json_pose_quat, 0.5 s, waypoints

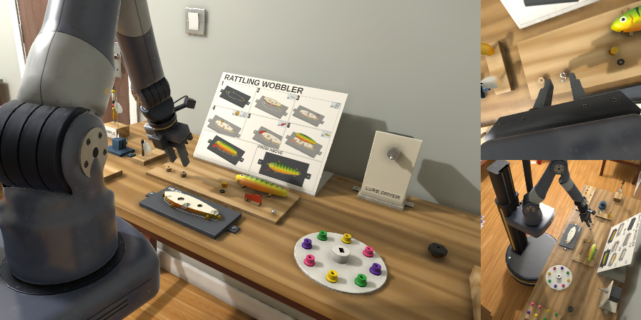R 451 186 67, 44 5 -90, 14 -99 1, 34. Base. Camera -111 -426 421, 75 54 -38, 61 -78 9
{"arm": {"position": [0.451, 0.186, 0.067], "rotation": [0.012, -0.971, -0.070, -0.228], "gripper": 0.034}, "base": [0.000, 0.000, 0.000]}

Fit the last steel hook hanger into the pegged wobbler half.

{"arm": {"position": [0.450, 0.187, 0.061], "rotation": [0.014, -0.975, -0.070, -0.212]}}
